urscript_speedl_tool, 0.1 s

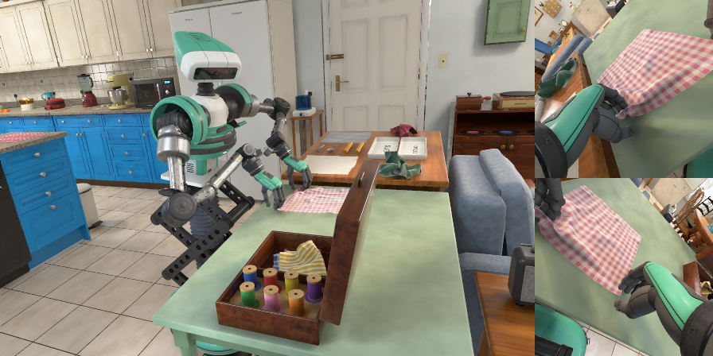R -24 539 1292, -8 100 2, 94 8 -33, 20, tips 15 29 124, 21 64 125, 4 64 125, -13 65 121, -28 67 110. L 85 549 1480, 0 100 0, -86 0 51, 34, tips 15 -23 125, 21 -72 125, 5 -72 125, -13 -72 122, -28 -74 109. Base. Camera 564, -3 32 95, 100 9 0

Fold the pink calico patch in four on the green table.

speedl(in_tool([0.000, 0.000, 0.000, 0.00, 0.00, 0.00]), a=5) # right
rq_move(202) # right
set_thumb([0.000, 0.000, 0.000]) # right
set_index([0.000, 0.000, 0.000]) # right
set_middle([0.000, 0.000, 0.000]) # right
set_ring([0.000, 0.000, 0.000]) # right
set_little([0.000, 0.000, 0.000]) # right
speedl(in_tool([0.000, 0.000, 0.000, 0.00, 0.00, 0.00]), a=5) # left
rq_move(163) # left
set_thumb([0.000, 0.008, -0.011]) # left
set_index([0.000, 0.000, 0.000]) # left
set_middle([0.000, 0.000, 0.000]) # left
set_ring([0.000, 0.000, 0.000]) # left
set_little([0.000, 0.000, 0.000]) # left
set_base([0.000, 0.000, 0.00])
